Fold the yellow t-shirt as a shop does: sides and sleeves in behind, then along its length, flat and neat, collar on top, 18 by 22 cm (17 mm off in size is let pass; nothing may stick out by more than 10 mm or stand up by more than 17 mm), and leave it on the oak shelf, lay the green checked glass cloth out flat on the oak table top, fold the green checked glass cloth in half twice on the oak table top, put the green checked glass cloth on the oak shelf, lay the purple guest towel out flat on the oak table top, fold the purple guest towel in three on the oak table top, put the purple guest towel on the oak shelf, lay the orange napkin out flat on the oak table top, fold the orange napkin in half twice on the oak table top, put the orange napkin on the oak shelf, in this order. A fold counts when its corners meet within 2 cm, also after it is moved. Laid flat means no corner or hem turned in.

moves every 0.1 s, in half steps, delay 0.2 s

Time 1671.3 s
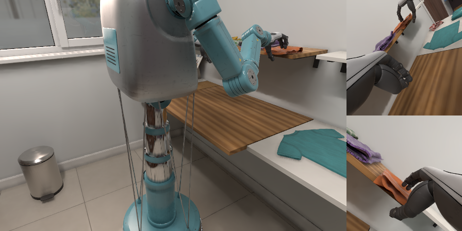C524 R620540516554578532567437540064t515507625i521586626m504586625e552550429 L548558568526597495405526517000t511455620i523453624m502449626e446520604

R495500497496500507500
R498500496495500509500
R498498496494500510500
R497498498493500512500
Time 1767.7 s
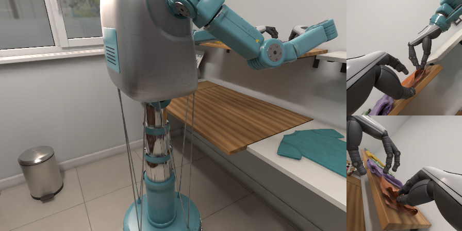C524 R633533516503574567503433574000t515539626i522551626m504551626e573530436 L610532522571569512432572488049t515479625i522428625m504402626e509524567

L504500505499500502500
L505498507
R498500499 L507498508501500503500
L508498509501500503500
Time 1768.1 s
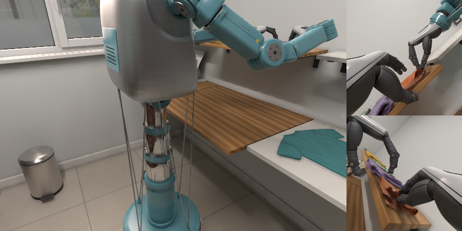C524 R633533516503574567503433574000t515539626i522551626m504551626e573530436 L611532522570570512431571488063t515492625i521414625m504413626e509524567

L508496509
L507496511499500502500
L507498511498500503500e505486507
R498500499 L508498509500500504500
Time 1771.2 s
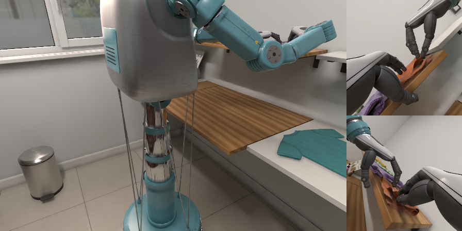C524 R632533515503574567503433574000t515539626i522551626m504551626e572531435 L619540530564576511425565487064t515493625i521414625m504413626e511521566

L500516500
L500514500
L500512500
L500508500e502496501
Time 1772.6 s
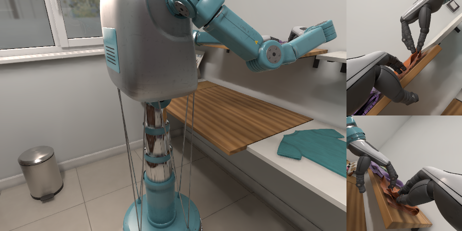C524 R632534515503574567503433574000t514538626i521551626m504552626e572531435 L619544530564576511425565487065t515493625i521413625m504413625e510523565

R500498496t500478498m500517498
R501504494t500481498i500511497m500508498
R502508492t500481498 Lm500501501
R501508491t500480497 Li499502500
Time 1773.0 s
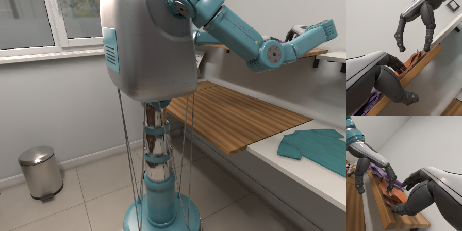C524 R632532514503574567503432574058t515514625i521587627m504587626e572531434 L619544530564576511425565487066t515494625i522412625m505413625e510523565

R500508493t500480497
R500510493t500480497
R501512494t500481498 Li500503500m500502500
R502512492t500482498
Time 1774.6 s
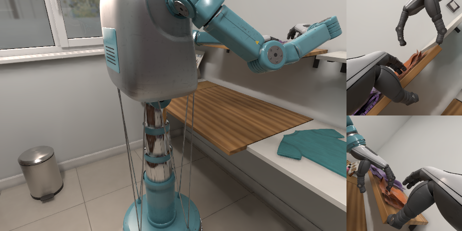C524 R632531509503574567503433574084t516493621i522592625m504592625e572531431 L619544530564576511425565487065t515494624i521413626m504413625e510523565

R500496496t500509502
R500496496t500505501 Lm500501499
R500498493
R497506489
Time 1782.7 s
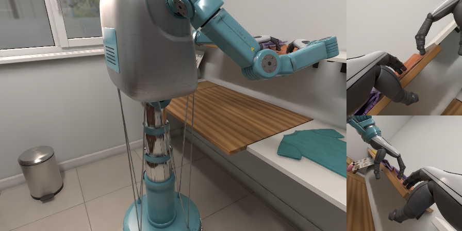C524 R631545503503574568503432573075t515502624i521591625m504591626e567537428 L619544530564576511425565487065t515494624i521413626m504413625e510523565

R501488498
R501484498i500498500m500501500
R504478498i500502499
R505478496i500504499 Lm500501500
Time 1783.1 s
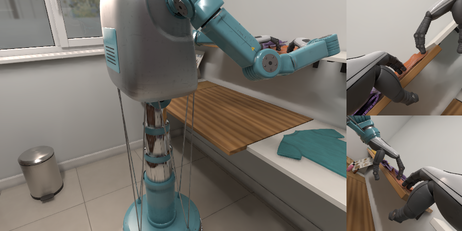C524 R631544503503574567503433574072t515502624i521587626m504591625e567537427 L619544530564576511425565487065t515494624i521413625m504413625e510523565

R506474494 Li501502500
R507472492i500503500 Lm500501499
R507472492
R505476491
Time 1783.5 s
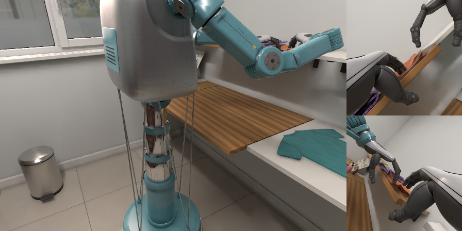C524 R631538502503574567503433574074t515502624i521590625m504592625e569535427 L619544530564576511425565487065t515494624i521413625m504413625e510523565

R503484495
R502492497
hold
Lm500501501
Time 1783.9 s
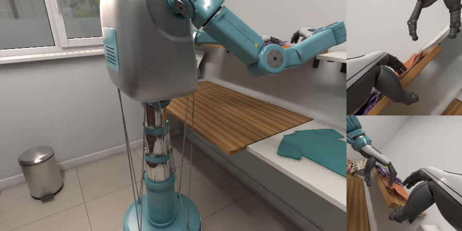C524 R632534500503574567503433574075t515502624i521592625m504592625e570533426 L619544530564576511425565487065t515494624i521413625m504414625e510523565

R502500501
Lm500500501
hold
hold
Li500501500
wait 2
L503502502
L507502504
L509502505
L510504506
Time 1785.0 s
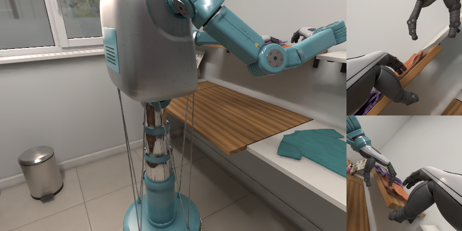C524 R632534500503574567503433574075t515502624i521592625m504592625e570533426 L619544530564576511425565487065t515494624i521413625m504413626e510523565

L512504507
L512502507m500501499
L510502506
L509504508
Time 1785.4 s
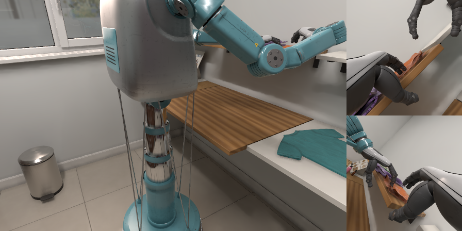C524 R632534500503574567503433574075t515502624i521592625m504592625e570533426 L621544531564576511425565487065t515494624i521413625m504413626e511522564

L507502504
L505502503
Li499501500m500500501
hold
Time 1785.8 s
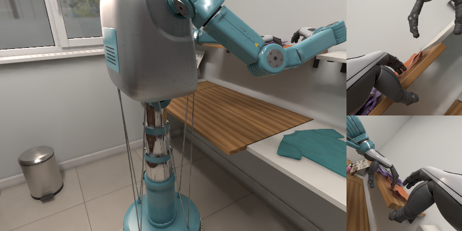C524 R632534500503574567503433574075t515502624i521592625m504592625e570533426 L623544532564576511425565487065t515494624i521413625m504414625e512522564

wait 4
L499500502
L499496502i500502501
L500492500
L497488498
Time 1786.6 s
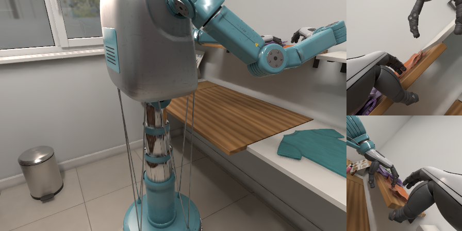C524 R632534500503574567503433574075t515502624i521592625m504592625e570533426 L623544532564576511425565487065t515494624i521413625m504413626e512522564

L492486498i501500500
L489484498i501499500
L488484497i500498499
L487484495
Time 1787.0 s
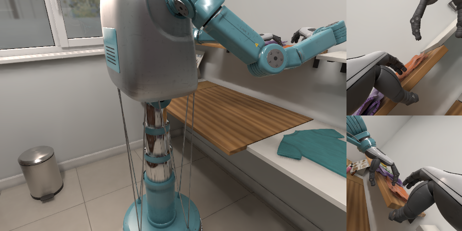C524 R632534500503574567503433574075t515502624i521592625m504592625e570533426 L622542532564576511425565487064t515494624i521415626m504413626e512521565

L486484496
L483482497
L480482498
L476480498
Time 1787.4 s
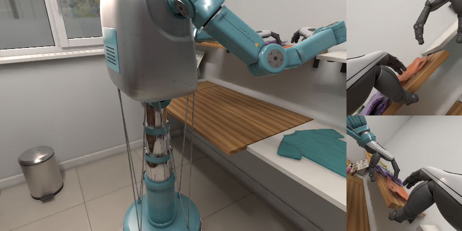C524 R632534500503574567503433574075t515502624i521592625m504592625e570533426 L619538531564576511425565487065t515494624i521413625m504413626e511521567

L475478499e494490522
L472478500
L472478500
L469480501499502502500
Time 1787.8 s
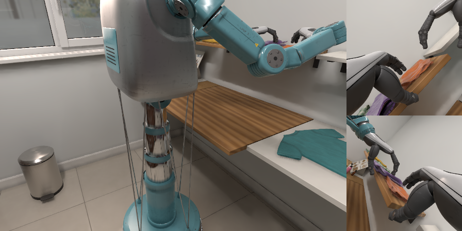C524 R632534500503574567503433574075t515502624i521592625m504592625e570533426 L613534531564576511425565487065t515494624i521413625m504413626e509520571

L465482501500504504500
L459486504500504504500
L456490505500506504500
L453492505500506504500
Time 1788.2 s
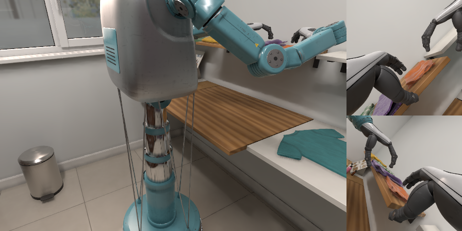C524 R632534500503574567503433574075t515502624i521592625m504592625e570533426 L606530531563577510424563488065t515494624i521413625m504413626e507519575

L453492505499506506500
L459492504499506506500
L466494503500506504500e483490525
L475496504
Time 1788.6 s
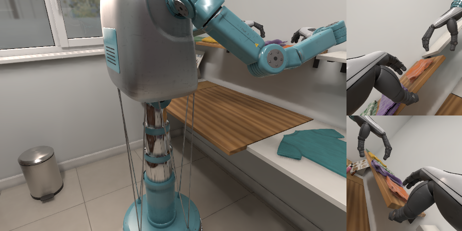C524 R632534500503574567503433574075t515502624i521592625m504592625e570533426 L596528532560580506421561491065t515494624i521413625m504413626e502519582

L486498501499502502500
hold
L500500500
hold
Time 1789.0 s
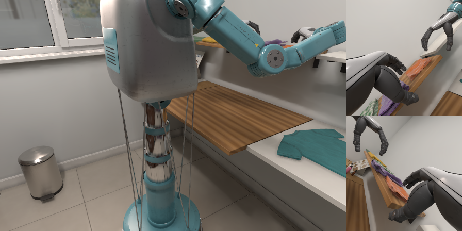C524 R632534500503574567503433574075t515502624i521592625m504592625e570533426 L591527532559581505420559493065t515494624i521413625m504413626e499518586

hold
L503500502t500505500i500495500m500495500
L509502501
L520504502501498498500
L529506505502494497500
L537510508500494496500
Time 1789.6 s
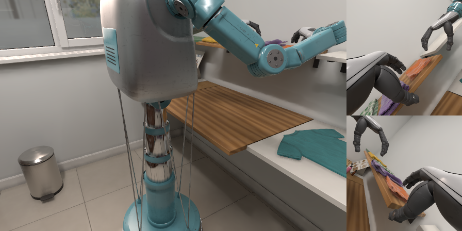C524 R632534500503574567503433574075t515502624i521592625m504592625e570533426 L592527533559581505420559493072t515497625i521409625m504410626e499518585

L542510508500494496500
L543510509500494496500
L543510509501494494500e516500479
L540512507500494496500e515498481
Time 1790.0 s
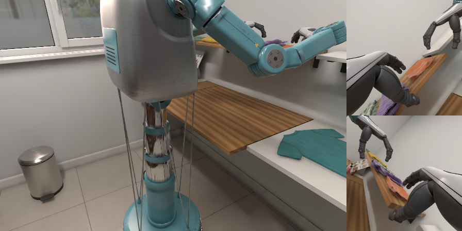C524 R632534500503574567503433574075t515502624i521592625m504592625e570533426 L600529534561579508422561490075t515498625i521408625m504409626e502519582

L535514507500496496500
L529516505
L524520507
L520522505
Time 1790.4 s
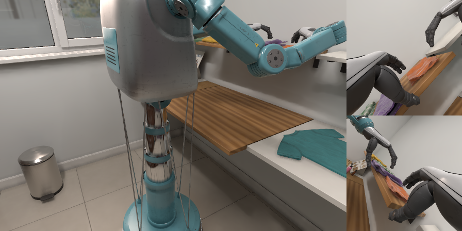C524 R632534500503574567503433574075t515502624i521592625m504592625e570533426 L609531536563577510424564487075t515498625i521408625m504409626e505519577

L517522503
L512522503
L508520502
L503518502
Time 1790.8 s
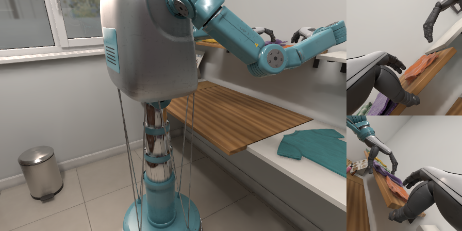C524 R632534500503574567503433574075t515502624i521592625m504592625e570533426 L613536537563577511424564487075t515498625i521408625m504409626e507520574

L500516500
L500516500
L500516500
L500516500
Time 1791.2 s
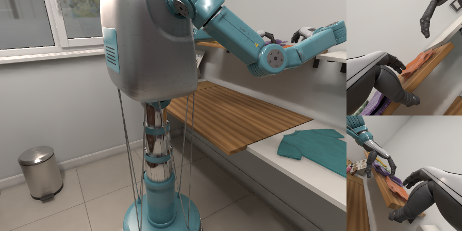C524 R632534500503574567503433574075t515502624i521592625m504592625e570533426 L614540537563577510424564487075t515498625i521408625m504409626e506522573

L500516500
L499514502
L499512502e500500500
L500510500500498500500e500498500
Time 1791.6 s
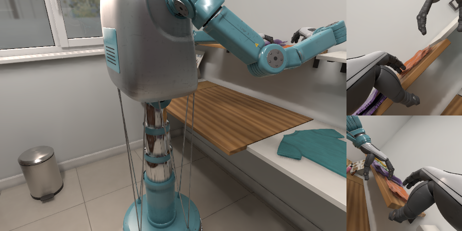C524 R632534500503574567503433574075t515502624i521592625m504592625e570533426 L614543537563577510424564487075t515498625i521408625m504409626e506524572

hold
L500504500
hold
hold
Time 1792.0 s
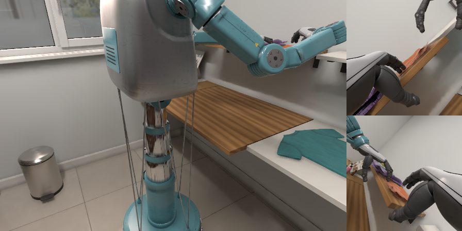C524 R632534500503574567503433574075t515502624i521592625m504592625e570533426 L614545537563576511425564487075t515498625i521408625m504408626e506524572

Li500501501
hold
hold
Li501502500
hold
Lm500501499
Li500502500
Li500503500
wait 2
L500500500m500501501
L500498500
L500492500
L500488500
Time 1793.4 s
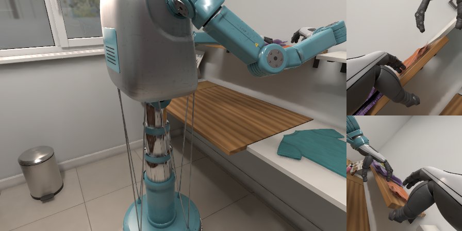C524 R632534500503574567503433574075t515502624i521592625m504592625e570533426 L614545537564576511425564487075t515498624i521408625m504408625e506524572

L500484500
L500482500i500499500m500499500
L498480499i500498500
L497480498
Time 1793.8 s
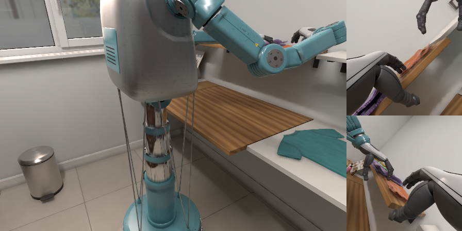C524 R632534500503574567503433574075t515502624i521592625m504592625e570533426 L614543537563577511424564487074t515498624i521410625m504409626e506523573

L492480498
L486478496
L478474494
L474474492
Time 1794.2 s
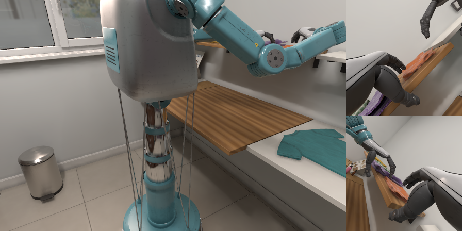C524 R633534500503574567503433574075t515502624i521592625m504592625e570533426 L613539537563577511425564487075t515498624i521408625m504408625e506522574

L470476492
L466476494500502500500e490490522
L461480500501504503500
L454484504499506506500
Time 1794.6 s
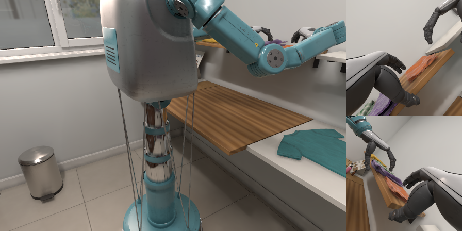C524 R632534500503574567503433574075t515502624i521592625m504592625e570533426 L608533535563577511425564487075t515498624i521408625m504408625e505521576

L449488508499508506500
L446490510500508507500
L444490509500508507500
L447490509498508508500
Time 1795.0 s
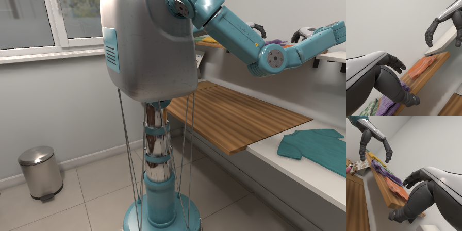C524 R632534500503574567503433574075t515502624i521592625m504592625e570533426 L598530536562578508422562490075t515498624i521408625m504408625e500520583

L451492509498508508500
L458492508499506506500e474486529
L471494506500504504500e484486521
L485498503501502503500
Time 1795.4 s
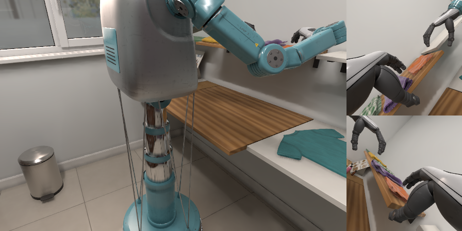C524 R632534500503574567503433574075t515502624i521592625m504592625e570533426 L586528538558582504419558494075t515498624i521408625m504408625e493518591

L493500500
hold
hold
hold
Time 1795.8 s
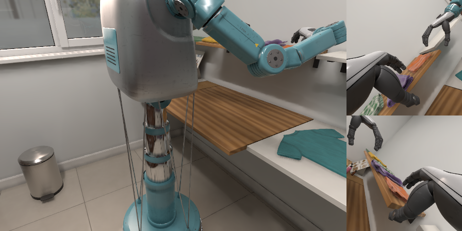C524 R632534500503574567503433574075t515502624i521592625m504592625e570533426 L582527539556583503417556496075t515498624i521408625m504408625e490516593

R498500496499502502500t500495500i500505500m500505500 L498502503t501506500i500494500m500494500
R494500494497504501500t500489500i500507501m500511500 L491506508501502503500t501511499i500489500m500488500
R488500489497510501500t500487499i500512499m500514500 L477512519500504504500t501512499m500487500
R482500483497516501500 L467518529500504504500t500508499i500492499
R475498479495520501500 L460522537499504506500t500504499
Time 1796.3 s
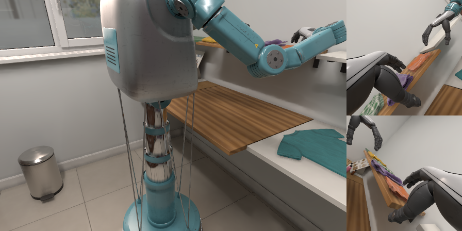C524 R632534500503575566504434575085t515496624i521597626m504597626e570534425 L581528539555583503417555496087t515504624i522402626m504402626e489516594

R472498477495522501500e465522448 L455524541499504509500
R473498475495522501500i500501500 L454526543499504509500
R472500477495522501500 L454528543499506509500e435482529
R472498477495524501500 L454528543500506507500e434478527
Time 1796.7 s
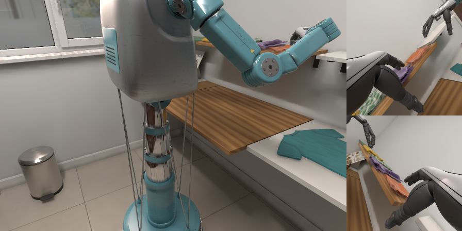C524 R628534495512577563515436576096t515488623i521605624m504606626e563539416 L573532547552586501414552499096t515512623i522396625m504394626e478515600

R472500477495524501500 L454528543500504507500
R468506479494522503500 L455530539499504509500
R467512481494522503500 L457530538499502509500
R462520485493524505500 L460532537499500509500
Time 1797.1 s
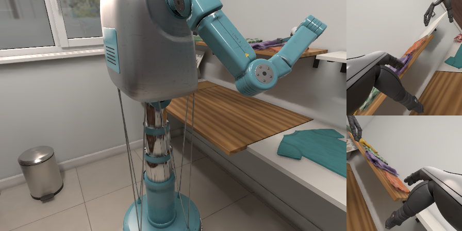C524 R622534490522580556529440574096t515488623i521604625m504606626e556542407 L563538556547588499412547502096t515512623i522396625m504394626e464512606

R457528491493526505500 L461532535500500507500
R456532493493526505500 L462534534500500507500
R456534493492526507500 L462534534500498507500
R457534491492526507500 L462534534500498507500
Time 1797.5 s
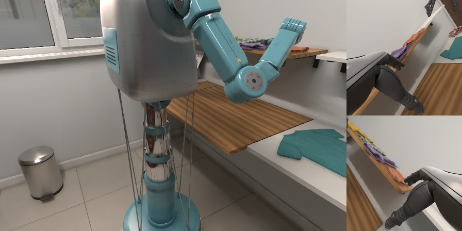C524 R614538486529583547544445571096t515488623i521604625m504606626e546546403 L554545564541591498409541503096t515512623i522396625m504394626e452509608

R457536491492526507500 L463534532500498507500
R456534493492526507500 L463536532500498507500
R456534493492526507500 L463534532500498507500
R460532493493524505500 L464532530500498507500
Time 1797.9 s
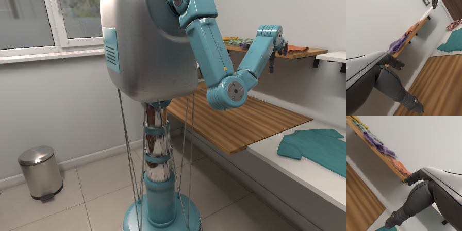C524 R605545484533587537560451563096t515488623i521604625m504606626e534553406 L545552571537593499407537502096t515512623i522396625m504394626e442506608

R465528493494520506500 L469526526500498507500
R475518495495514504500 L480518519
R488510497497508501500 L490510510
R496504500 L495506504
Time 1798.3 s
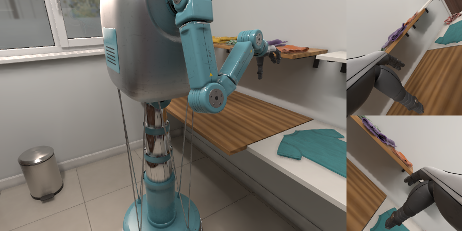C524 R596552482534590527572456554096t515488623i521604625m504606626e521558411 L538559577532595500405532501096t515512623i522396625m504394626e435503608

R498502499
hold
hold
hold
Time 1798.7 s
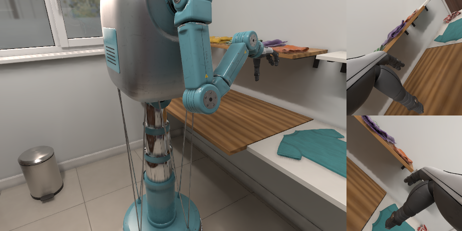C524 R594553482535590524574457552096t515488623i521604625m504606626e518559413 L536561579531595500405531501096t515512623i522396625m504394626e434503608

hold
hold
hold
hold
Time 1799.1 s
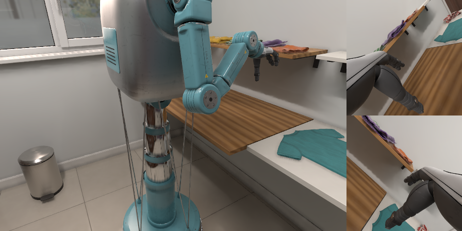C524 R594553482535590524574457552096t515488623i521604625m504606626e518559412 L536561579531595500405531500096t515512623i522396625m504394626e434503608

hold
hold
hold
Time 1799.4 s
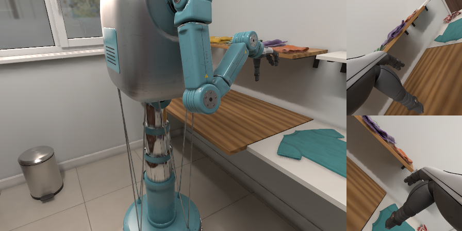C524 R594553482535590524574457552096t515488623i521604625m504606626e518559412 L536561579531595500405531500096t515512623i522396625m504394626e434503608

hold
hold
hold
hold
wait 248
done
